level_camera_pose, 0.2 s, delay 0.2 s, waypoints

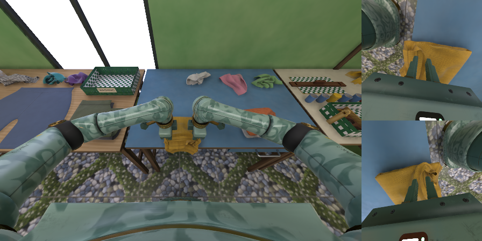R 68 523 285, -8 100 4, -1 4 -100, 20. L -54 524 287, 7 100 5, 0 -5 100, 20. Base. Head 0 54. Camera 1369, 0 81 58, 100 0 0
R517631321492600504499504400020 L487631322507600505500495600020 B500500500 E500500

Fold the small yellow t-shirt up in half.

R516638322492600504499504400020 L487638322507600504500496600020 B499500500
